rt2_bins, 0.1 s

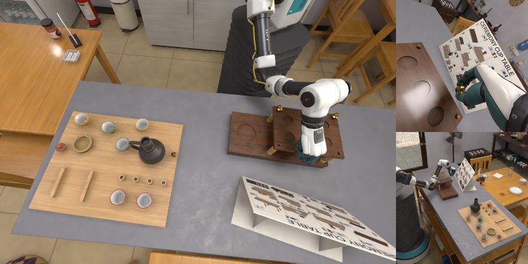R 608 -316 182, -1 -7 -100, 100 -8 0, 12, tips 15 33 124, 24 60 125, 6 61 125, -10 43 56, -22 42 51. Base. Camera 628 -741 791, -36 19 -91, 42 91 3

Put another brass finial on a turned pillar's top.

0 135 145 129 128 128 134 255 128 128 128 128 128 128 128 128 128 128 128 128 128 128 128 128 128 128
